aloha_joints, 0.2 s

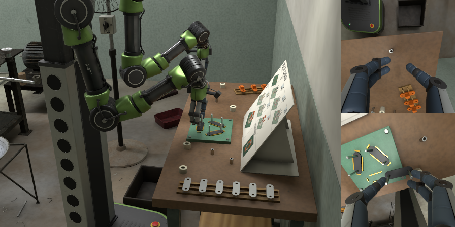R joints -27 3 119 34 -97 132, 412 17 96, 0 -1 -100, -6 -100 1, 46, tips 0 -33 145, 12 36 146, -12 27 146. L joints 41 -11 133 -29 -93 -140, 292 471 96, 0 0 -100, 1 100 0, 33, tips 0 26 145, 12 -25 147, -12 -25 147. Torso joints 656. Base. Camera 825 -1350 820, -32 84 -44, 94 35 -3
[0.707, -0.194, 2.317, -0.506, -1.616, -2.440, 0.26, 0.000, 0.026, 0.145, 0.012, -0.025, 0.147, -0.012, -0.025, 0.147, -0.475, 0.045, 2.070, 0.586, -1.693, 2.306, 0.37, 0.000, -0.033, 0.145, 0.012, 0.036, 0.146, -0.012, 0.027, 0.146, 0.656, 0.000, 0.000, 0.000]

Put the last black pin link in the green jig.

[0.708, -0.194, 2.317, -0.505, -1.616, -2.441, 0.26, 0.000, 0.025, 0.146, 0.012, -0.024, 0.146, -0.012, -0.025, 0.147, -0.618, 0.080, 2.037, 0.544, -1.643, 2.377, 0.25, 0.000, -0.027, 0.144, 0.012, 0.027, 0.145, -0.012, 0.026, 0.146, 0.656, 0.000, 0.000, 0.000]
